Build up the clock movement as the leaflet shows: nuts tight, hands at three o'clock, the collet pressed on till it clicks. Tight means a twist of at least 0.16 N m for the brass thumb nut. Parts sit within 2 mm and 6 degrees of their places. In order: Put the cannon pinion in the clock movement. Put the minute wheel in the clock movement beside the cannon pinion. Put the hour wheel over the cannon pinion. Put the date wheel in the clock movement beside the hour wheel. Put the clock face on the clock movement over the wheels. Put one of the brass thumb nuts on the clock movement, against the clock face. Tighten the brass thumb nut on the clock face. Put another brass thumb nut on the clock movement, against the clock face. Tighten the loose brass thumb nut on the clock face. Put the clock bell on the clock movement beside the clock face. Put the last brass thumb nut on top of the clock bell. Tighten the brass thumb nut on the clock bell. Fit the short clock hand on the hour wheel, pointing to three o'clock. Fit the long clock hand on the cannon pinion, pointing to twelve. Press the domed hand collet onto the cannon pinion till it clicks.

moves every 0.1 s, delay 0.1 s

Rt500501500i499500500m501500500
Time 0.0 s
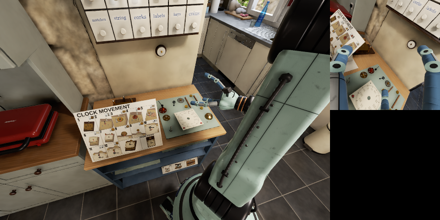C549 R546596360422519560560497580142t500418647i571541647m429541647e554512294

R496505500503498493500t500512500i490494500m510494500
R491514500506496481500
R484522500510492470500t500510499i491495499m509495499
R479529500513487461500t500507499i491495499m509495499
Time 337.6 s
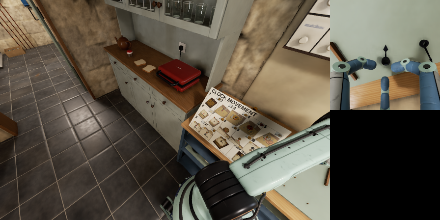C549 R704669315500600500515500599033t500472634i519511632m481511632e626572295

R500501500i502501500
R501509501m499500500
R501520503500499500500
R501523503
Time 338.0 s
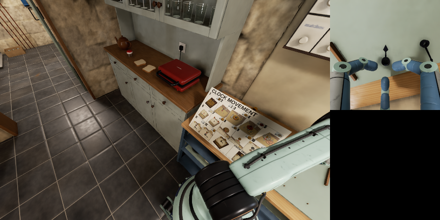C549 R704672316500600500515500599034t500475633i521512632m479512633e627576296

R501519501
R500513500
R500509500
R500505500
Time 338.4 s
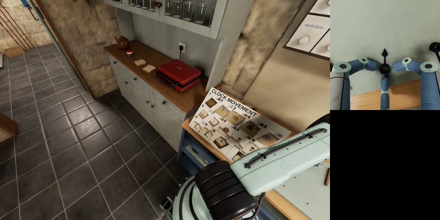C549 R704679316500600500514500599034t500475633i522513632m478512632e628580296

hold
hold
R500501500
R499500500
hold
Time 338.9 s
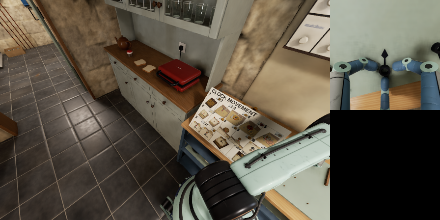C549 R704680316500600500514500599033t500475632i522513632m479512632e628580296

R500500500t500499501
hold
Rt500499500
Rt500505500i496498500m504498500
hold
Ri496498500m504498500
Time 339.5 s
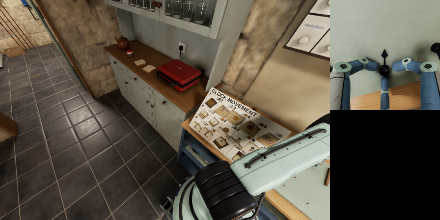C549 R704680316500600500514500599028t500479633i519511632m481511632e628580296

Rt500503500i496498500m504498500
R500500500t500503500i496498500m504498500
Rt500503500i496497500m504498500
Rt500501500i500499500m502499500
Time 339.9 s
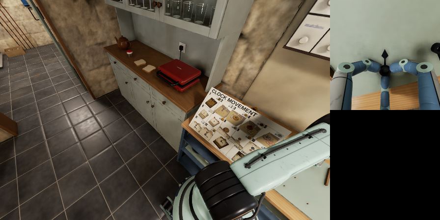C549 R704680316500600500514500599021t500482633i516509633m484509633e628580296

Rt500501499i497498498m503498498
Rt500503496i494496495m506496495
R500499500t500506496i491495494m509495494
R500493500m508496495
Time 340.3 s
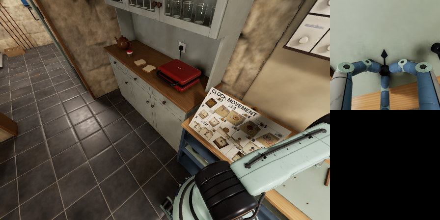C549 R704679316500600500514500599018t500482631i515508631m486508631e628580296

R500485500m507496496
R500479500
R500478500
R500485500
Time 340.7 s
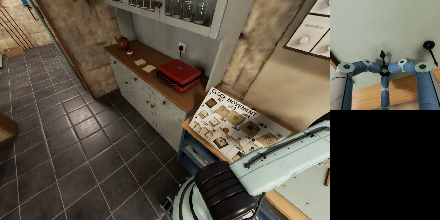C549 R704671316500600500514500599018t500482632i515508631m486508631e626574296

hold
hold
hold
R492492508502494496500
R483484516504488491500
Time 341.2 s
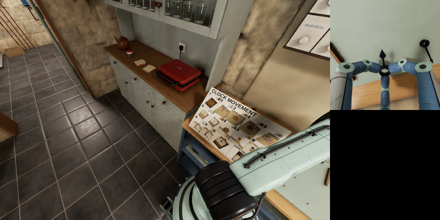C549 R703670317501600501513499599018t500482632i515508631m486508631e624570296

R474478522505484487500
R469476525505481484500
R466475528504478483500
R465476529502478485500
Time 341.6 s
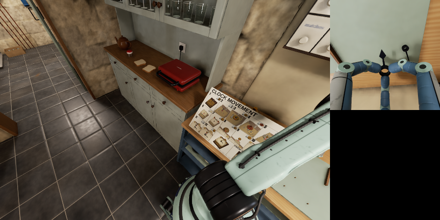C549 R693660327521597511486492599018t500483632i515508631m486508631e609546301

R465479530500478486500
R466482530499478488500
R465484532498477490500
R464487533496477493500
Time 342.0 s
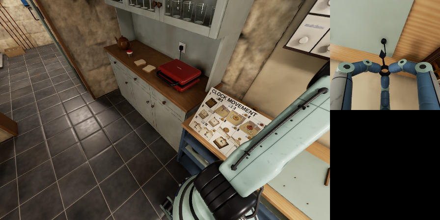C549 R677651341535591520452499588018t500483632i515508631m486508631e594534305

R465492532494477496500
R465494534493476498500i492497496m506495496
R465495534492476501500
R465495534490476503500
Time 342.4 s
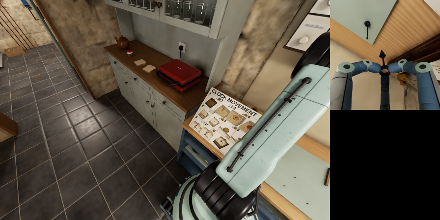C549 R662647356533591524424510565018t500483632i515508631m486508631e585531310

R465496535487475507500
R465498535485475510500
R465499535484475513500
R467501533484477515500
